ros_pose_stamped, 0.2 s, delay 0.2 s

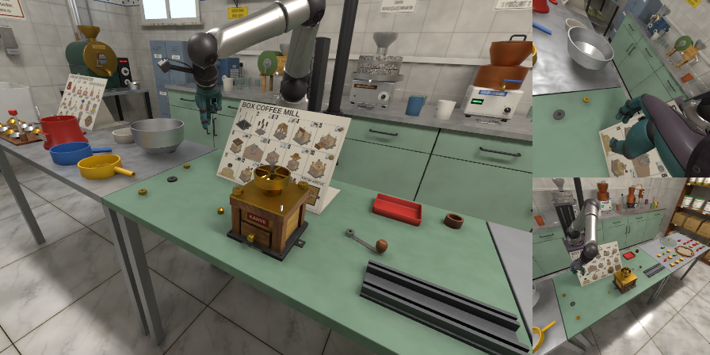R 492 -103 218, 0 0 -100, -76 -65 0, 36, tips 15 21 125, 24 72 126, 6 73 125, -10 40 66, -21 39 59. Base. Camera 1068 461 419, -78 -44 -45, -51 86 4
pose: {position: {x: 0.4923, y: -0.1035, z: 0.2183}, orientation: {x: 0.908, y: -0.419, z: -0.002, w: 0.002}}
gripper: {position: 0.0364}
thumb: {thumb_x: 0.0146, thumb_y: 0.0211, thumb_z: 0.1247}
index: {index_x: 0.0239, index_y: 0.0721, index_z: 0.1258}
middle: {middle_x: 0.0058, middle_y: 0.0727, middle_z: 0.1247}
ring: {ring_x: -0.0098, ring_y: 0.0401, ring_z: 0.0660}
little: {little_x: -0.0210, little_y: 0.0393, little_z: 0.0591}
base: {forward: 0.0000, left: 0.0000, turn_left: 0.000}

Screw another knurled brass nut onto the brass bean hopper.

pose: {position: {x: 0.4727, y: -0.1866, z: 0.1512}, orientation: {x: 0.963, y: -0.270, z: 0.003, w: -0.001}}
gripper: {position: 0.0360}
thumb: {thumb_x: 0.0145, thumb_y: 0.0213, thumb_z: 0.1247}
index: {index_x: 0.0239, index_y: 0.0720, index_z: 0.1259}
middle: {middle_x: 0.0056, middle_y: 0.0730, middle_z: 0.1247}
ring: {ring_x: -0.0100, ring_y: 0.0397, ring_z: 0.0659}
little: {little_x: -0.0207, little_y: 0.0392, little_z: 0.0591}
base: {forward: 0.0000, left: 0.0001, turn_left: 0.000}
